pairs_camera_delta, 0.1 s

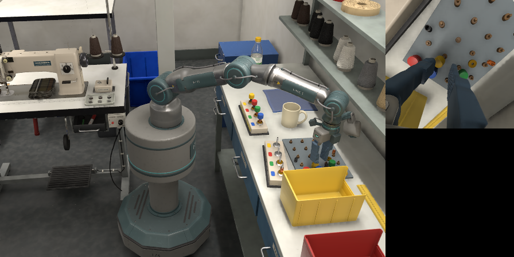R 510 111 1562, 0 80 60, 89 -28 37, 32. Camera 1025, 0 -83 -56

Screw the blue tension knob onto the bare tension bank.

position x=-6 y=+10 z=-20 rotation rx=-1.7 ry=-7.5 rz=-5.9
